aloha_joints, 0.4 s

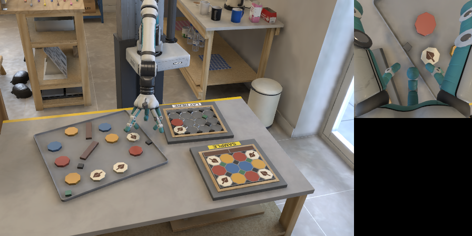R joints 23 29 101 -2 30 148, 640 -246 66, 32 -15 -93, -93 -20 -29, 104, tips 0 -119 127, 111 -36 130, 24 33 147, 12 -17 93, -39 -13 147. Torso joints 511. Base. Camera 1755 -686 969, -72 38 -58, 43 90 6
[0.397, 0.499, 1.762, -0.026, 0.516, 2.582, 0.66, 0.000, -0.119, 0.127, 0.111, -0.036, 0.130, 0.024, 0.033, 0.147, 0.012, -0.017, 0.093, -0.039, -0.013, 0.147, 0.511, 0.000, 0.000, 0.000]

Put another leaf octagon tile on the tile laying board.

[0.469, 0.562, 1.707, -0.074, 0.525, 2.668, 0.66, 0.000, -0.118, 0.127, 0.112, -0.036, 0.129, 0.023, 0.033, 0.147, 0.012, -0.017, 0.093, -0.039, -0.013, 0.147, 0.511, 0.000, 0.000, 0.000]
